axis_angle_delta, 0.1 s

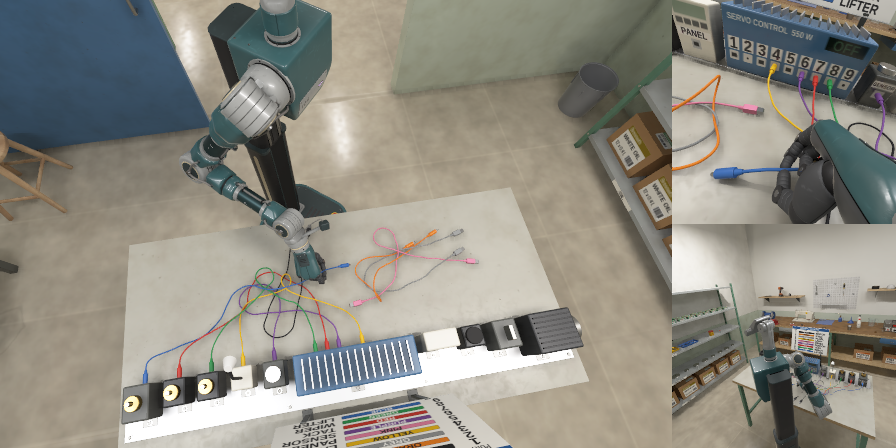R 323 -300 24, 34 23 -91, 57 -82 0, 0, tips 18 39 105, 19 52 108, 7 44 63, -10 41 57, -22 41 51. Base. Camera 497 -543 1142, -19 34 -92, 86 50 1

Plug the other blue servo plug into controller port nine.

position: -1.2 -0.8 -2.0; rotation: 0.45 0.67 -0.59 0.1; thumb: 0.1 1.0 -0.5; index: 0.3 -1.1 -0.7; middle: 0.0 0.1 -0.1; ring: 0.0 0.2 -0.1; little: 0.1 0.0 0.0
base: 0.0 0.0 0.0
